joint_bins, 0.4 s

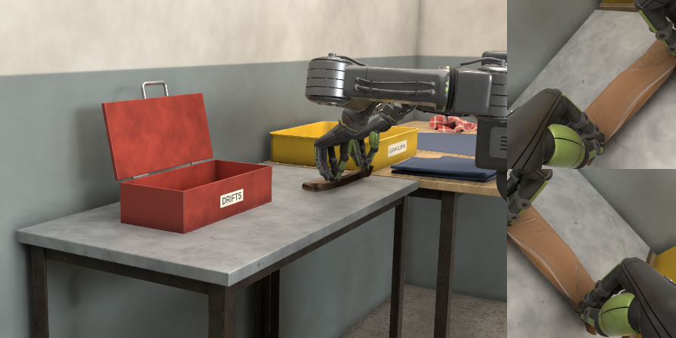R joints 62 54 -65 119 -130 73 -133, 481 -180 43, 0 1 -100, 97 26 0, 0, tips 15 42 124, 22 51 126, 5 50 125, -13 47 121, -28 49 109. L joints 93 22 -102 107 52 -69 81, 484 -9 42, 0 0 -100, -97 26 0, 0, tips 15 -39 125, 22 -49 125, 4 -46 125, -12 -47 122, -28 -49 110. Torso joints 325. Base. Camera -321 1653 383, 52 -83 -18, -85 -53 1

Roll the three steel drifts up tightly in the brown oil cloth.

118 135 125 142 117 125 138 1 128 128 128 128 128 128 128 128 128 128 128 128 128 128 128 122 128 125 140 118 121 140 0 128 128 128 128 128 128 128 128 128 128 128 128 128 128 128 128 128 128 128
